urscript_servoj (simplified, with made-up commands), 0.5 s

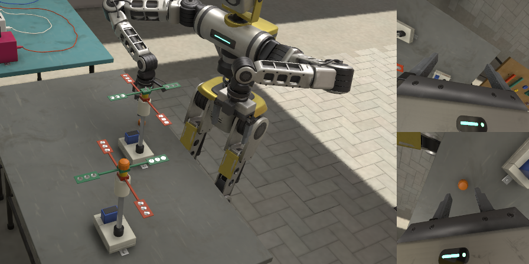R joints 81 54 -112 131 -114 73 -39, 293 -186 75, 0 0 -100, 86 51 0, 54. L joints 134 62 -123 109 -70 91 -139, 400 300 319, 0 0 -100, 0 100 0, 110. Torso joints 464. Base. Camera 1427 948 1177, -65 -48 -59, -67 72 15
right: servoj([1.4069, 0.9402, -1.9487, 2.2842, -1.9936, 1.2659, -0.6797])
right: rq_move(130)
left: servoj([2.3319, 1.0740, -2.1394, 1.8950, -1.2144, 1.5798, -2.4196])
left: rq_move(0)
set_torso([0.464])
set_base([0.000, 0.000, 0.0000])

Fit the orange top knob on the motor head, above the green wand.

right: servoj([1.3685, 0.9217, -1.9700, 2.2504, -2.0401, 1.2346, -0.7169])
set_base([0.000, 0.000, -0.0001])
